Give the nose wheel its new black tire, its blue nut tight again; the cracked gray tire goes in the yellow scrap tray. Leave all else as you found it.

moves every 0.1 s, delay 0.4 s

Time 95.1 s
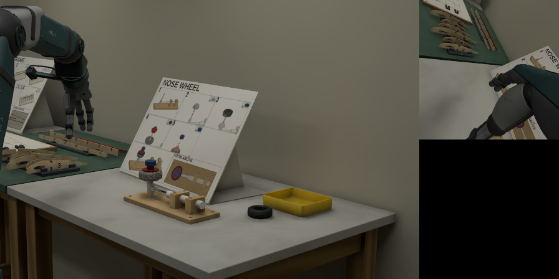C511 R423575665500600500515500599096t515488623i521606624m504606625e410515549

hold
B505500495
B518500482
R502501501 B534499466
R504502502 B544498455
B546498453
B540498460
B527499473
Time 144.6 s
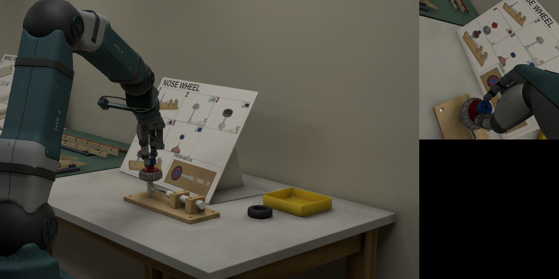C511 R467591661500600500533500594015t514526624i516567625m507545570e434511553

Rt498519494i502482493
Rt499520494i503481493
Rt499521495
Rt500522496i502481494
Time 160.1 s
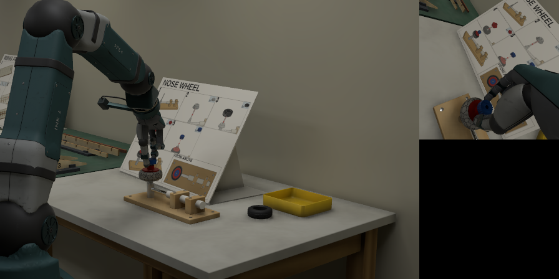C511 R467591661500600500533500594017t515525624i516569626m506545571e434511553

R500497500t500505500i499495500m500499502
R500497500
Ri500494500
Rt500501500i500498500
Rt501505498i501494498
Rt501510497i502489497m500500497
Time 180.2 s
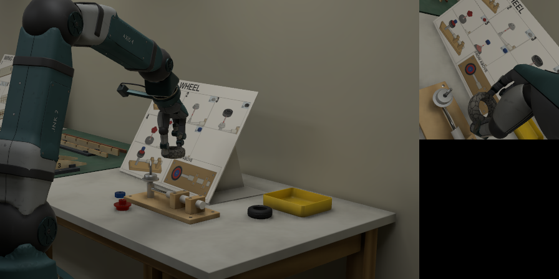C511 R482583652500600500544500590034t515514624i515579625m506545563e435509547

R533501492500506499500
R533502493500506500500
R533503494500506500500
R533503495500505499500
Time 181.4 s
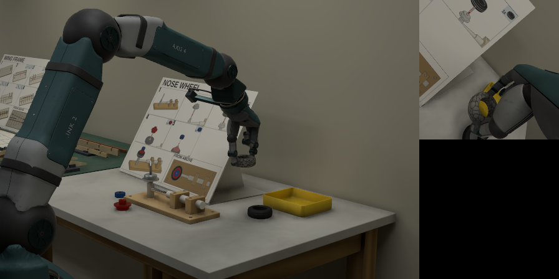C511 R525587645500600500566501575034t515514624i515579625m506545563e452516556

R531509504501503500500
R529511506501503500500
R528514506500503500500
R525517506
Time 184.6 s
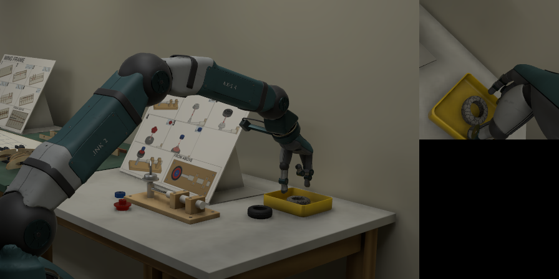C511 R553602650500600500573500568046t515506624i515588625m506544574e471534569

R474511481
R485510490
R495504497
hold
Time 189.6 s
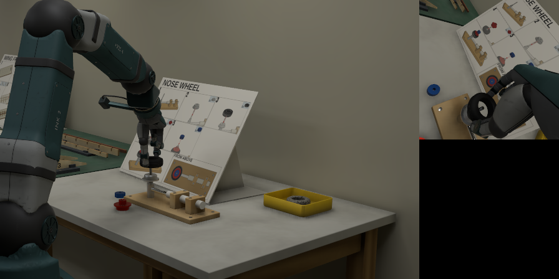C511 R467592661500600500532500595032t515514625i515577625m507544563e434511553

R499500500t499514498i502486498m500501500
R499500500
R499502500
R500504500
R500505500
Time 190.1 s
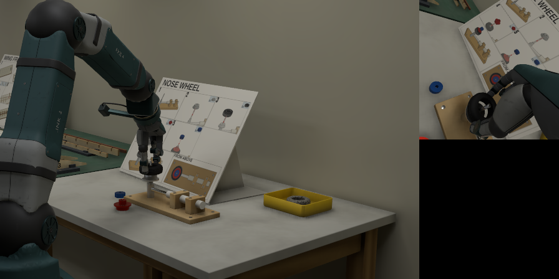C511 R467595661500600500532500595033t515513625i515578626m507544563e435511554

R500505500
R500506500t502515499
R500506500
R500504500
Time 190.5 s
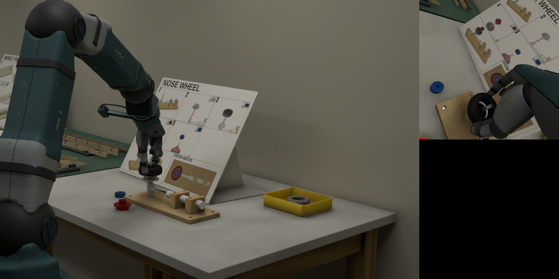C511 R467596661500600500532500595034t513512624i516578626m506545563e435511555

hold
hold
Rt502515498
Rt502511500i500492500
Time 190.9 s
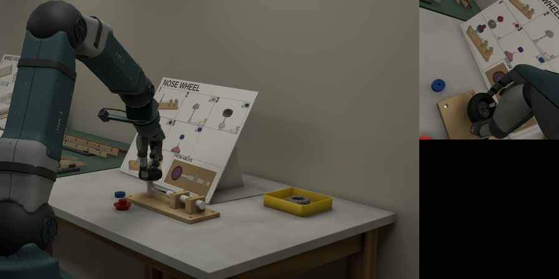C511 R467599661500600500532500595034t514512625i516578626m506545563e435512555

Rt502499501i500503501m500499503
Rt501486501i500518501m500500506
Rt501481500i500523499m500500506
Rt500483499m500500506
Rt500488497i500511497m500500505
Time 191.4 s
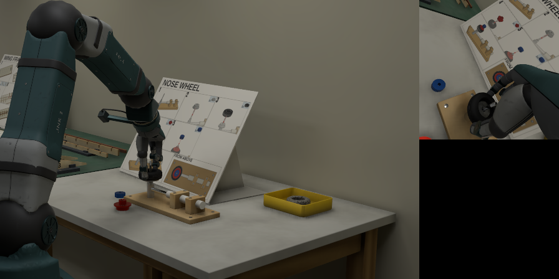C511 R467599661500600500532500595035t514512625i515579626m506545564e435512555

Rm500500502
Rm500500503
hold
Rm499500503
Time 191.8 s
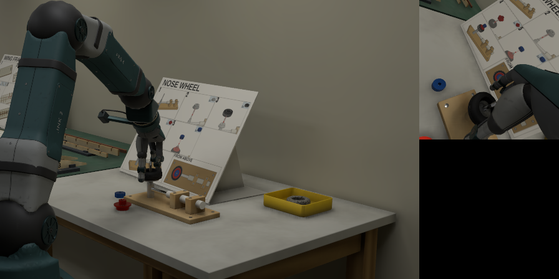C511 R467599661500600500532500595066t515492624i515601625m506544571e435512556

Rm499499502
hold
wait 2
Rm501500500
hold
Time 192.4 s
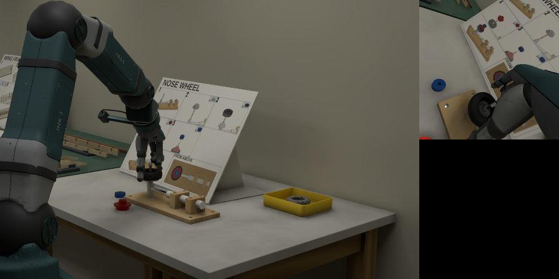C511 R467599661500600500532500595071t515488623i515606624m506543575e435512556

hold
Rm500500499
hold
R500498500t500512502i500494502
R500491500t500516500i500488502
R498486500500499500500t500515497i500488501
R491488501500498500500t500511492i500489497
R485494503500497500500t501512484i500491491
R483497503500497500500t501511486i501487483
R482498501500496500500t500504491i501490485
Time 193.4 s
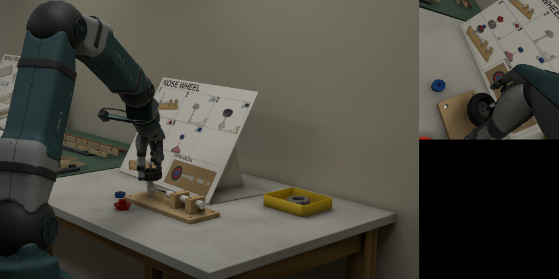C511 R467596661500600500532500595054t515501624i515596626m506543575e434511554

R481499499500496500500t500503496i500497492
R481500497500497500500t499499500i499502500
R482501493500497500500t500504499i500498499m500500499
R485502490500498500500t500501500i500501500
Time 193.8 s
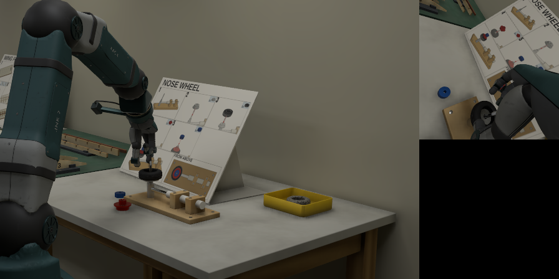C511 R461594662500600500528500596031t516516608i516579612m506543575e433511553

R488504487t501503499i501497498
R492506485t500499500i500499500
R496506483500500500500m500500501
R499507483t500499500
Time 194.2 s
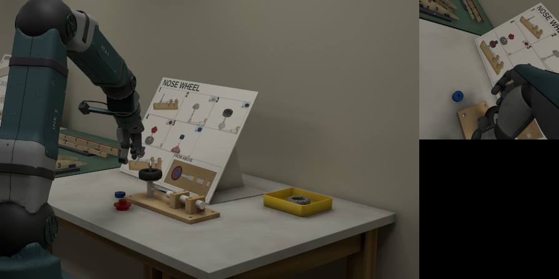C511 R454594660500600500523500597029t516517607i516578609m506543574e431510551

R501509484500501500500
R503510485499502500500
R504511486
R504513488500502500500
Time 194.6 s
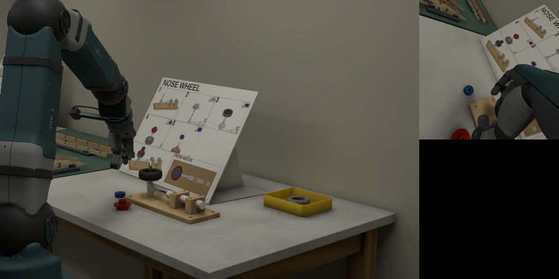C511 R450597653500600500522500597027t516518607i516576608m506543574e429508544

R504515490
R503514493
R502509497
hold
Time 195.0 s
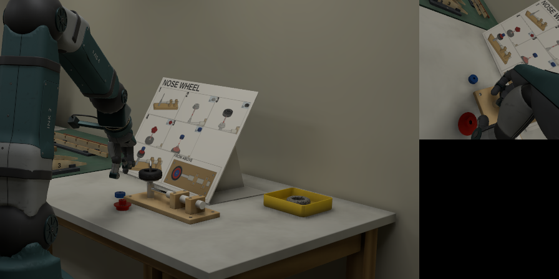C511 R451601646500600500524500597027t516518606i516576608m506543575e429507542

hold
R500501500t500501500i500498500
R500511500t501505500i501495500
R500520500i501495500
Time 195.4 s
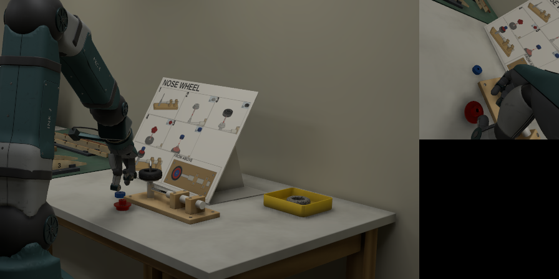C511 R452606644500600500526500597027t516518606i516576608m506543575e429507542

R501521500i501495500
R501516500t500502500i501495500
R500508500i501495500
R500502500t499496500i500495500
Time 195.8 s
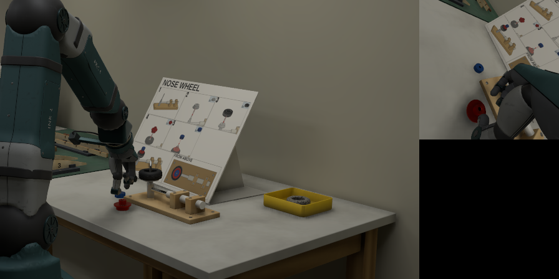C511 R452611644500600500526500597022t517521606i517572608m506543575e430508545

Ri500495500
Ri500495500
Ri501495500
Ri501495500
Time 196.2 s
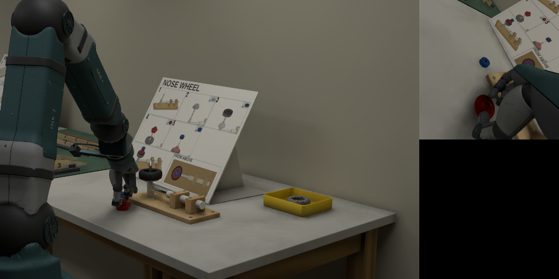C511 R453615644500600500526500597018t517522606i518566608m506543575e431509548

Ri501495500
Ri500495500
Ri500495500
Ri500495500
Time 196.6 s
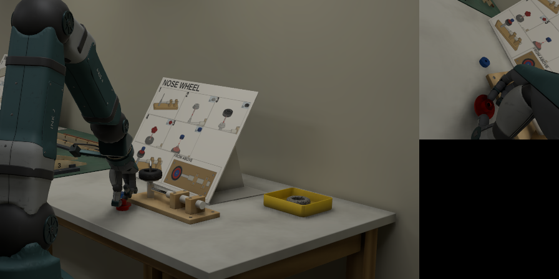C511 R453615644500600500526500597018t516519606i518560608m506543575e431509548

Rt500501500i500499499
Rt500504499i500497498m500500498
Rt501505500i501497500m500500499
Rt501505500i500497500
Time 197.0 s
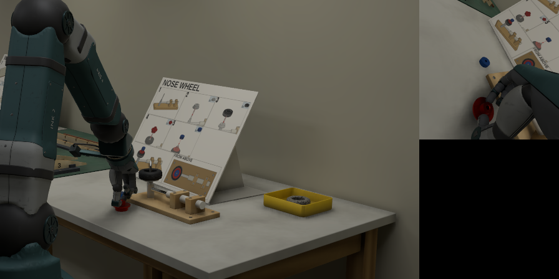C511 R453615644500600500526500597015t516519606i519555608m506543575e431509548

Rt501500500i500500499m500500501
Rt500501499i501498498m500500499
R500497500t499503499i501495497m500500497
R500487500t500504499i501495497
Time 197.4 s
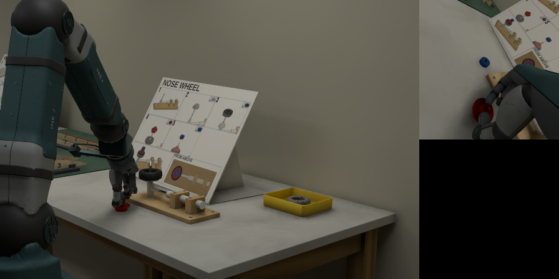C511 R453615644500600500526500597010t517523606i519552608m506543573e431509548

R501477500t500505499i501494497m500500497
R502471502i501493496m500500497
R503469504500501500500m500500497
R505469506m500500497
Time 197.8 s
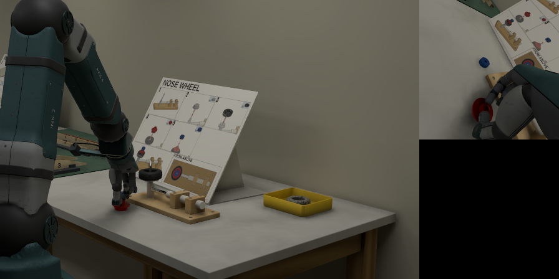C511 R453613644500600500526500597009t517524607i519553608m506543571e430508546

R507470508500501500500
R510473511500502500500m500500497
R513476514
R516480517499502500500
